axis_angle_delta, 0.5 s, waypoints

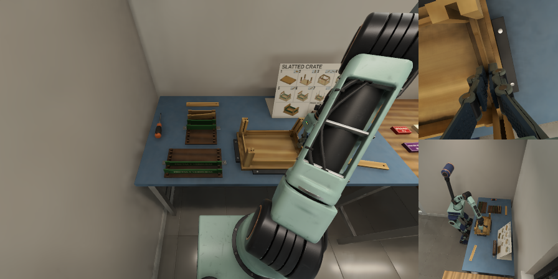R 451 -320 55, 1 -1 -100, 0 -100 1, 5. Base. Head 0 53. Camera -6 135 688, 61 0 -79, 0 -100 0

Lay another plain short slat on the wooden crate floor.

position: 0.0 0.0 0.0; rotation: 0.09 -0.99 -0.06 0.1; gripper: 1.9
base: 0.1 -0.1 0.0
